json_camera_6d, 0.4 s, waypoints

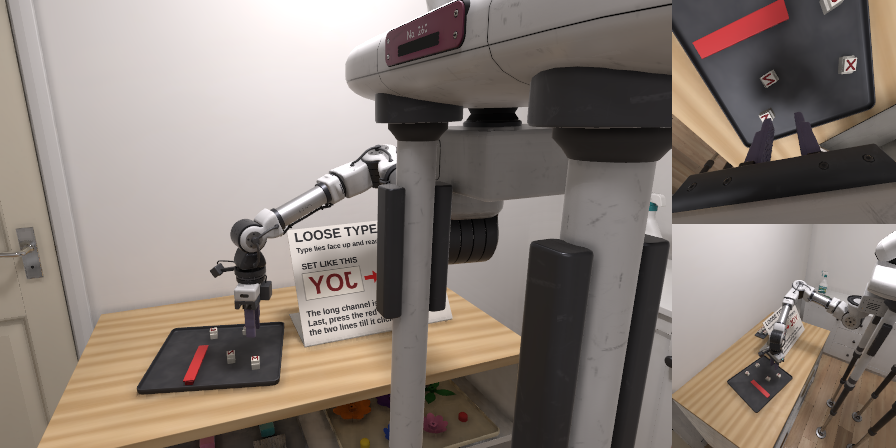R -193 241 988, -1 96 27, 6 -27 96, 30. Base. Camera 1358, -3 -97 -25
{"arm": {"position": [-0.193, 0.241, 0.988], "rotation": [-0.998, -0.024, 0.055, 0.059, -0.265, 0.962], "gripper": 0.030}, "base": [0.000, 0.000, 0.000]}

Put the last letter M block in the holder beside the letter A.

{"arm": {"position": [-0.182, 0.270, 0.959], "rotation": [-0.985, 0.070, -0.160, -0.173, -0.249, 0.953], "gripper": 0.030}, "base": [0.000, 0.000, 0.000]}
